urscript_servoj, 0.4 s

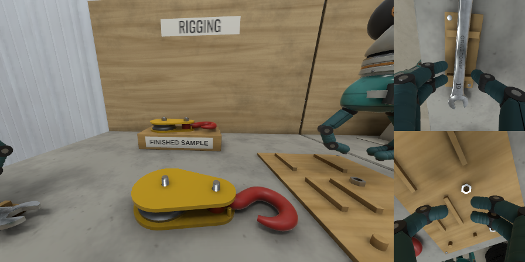R joints 87 76 -75 104 -84 84 -20, 462 -295 65, 1 -1 -100, -40 -92 0, 29, tips 0 -24 130, 12 23 131, -12 22 131. L joints 64 99 -59 128 -84 78 46, 334 356 45, 0 0 -100, 100 1 0, 34, tips 0 26 145, 12 -25 147, -12 -25 146. Torso joints 478. Base. Head 4 14. Camera 201 6 174, 97 7 -24, 7 -100 0
servoj([1.5249, 1.3334, -1.3026, 1.8098, -1.4602, 1.4650, -0.3473]) # right
rq_move(196) # right
set_thumb([0.000, -0.024, 0.130]) # right
set_index([0.012, 0.023, 0.131]) # right
set_middle([-0.012, 0.022, 0.131]) # right
servoj([1.1197, 1.7314, -1.0239, 2.2301, -1.4614, 1.3580, 0.8112]) # left
rq_move(186) # left
set_thumb([0.000, 0.026, 0.145]) # left
set_index([0.012, -0.025, 0.147]) # left
set_middle([-0.012, -0.025, 0.146]) # left
set_torso([0.478])
set_base([0.000, 0.000, 0.0000])
set_head([0.0684, 0.2447])

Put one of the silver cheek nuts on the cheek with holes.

servoj([1.4495, 1.3217, -1.3276, 1.7689, -1.4996, 1.3988, -0.3025]) # right
rq_move(197) # right
set_thumb([0.000, -0.023, 0.130]) # right
set_index([0.012, 0.022, 0.131]) # right
set_middle([-0.012, 0.023, 0.130]) # right
rq_move(185) # left
set_index([0.012, -0.025, 0.146]) # left
set_base([0.000, 0.000, -0.0002])
set_head([0.0671, 0.2447])
